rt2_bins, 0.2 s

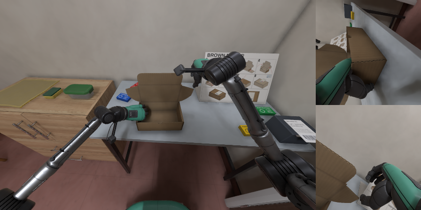R 575 -163 228, 43 -7 -90, 90 -6 44, 42, tips 15 18 124, 21 75 125, 4 75 125, -13 75 122, -28 78 109. L 543 96 24, 71 1 -71, 0 100 1, 4, tips 14 -36 124, 20 -55 124, 4 -55 123, -12 -55 121, -27 -58 109. Base. Head 0 34. Camera 157 0 469, 72 0 -69, 0 -100 0

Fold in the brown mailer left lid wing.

0 128 128 128 128 128 128 145 128 128 128 128 128 128 128 128 128 128 128 128 128 128 128 128 128 124 128 128 128 255 129 122 125 128 130 127 129 129 127 128 128 128 128 128 128 128 128 128 128 128
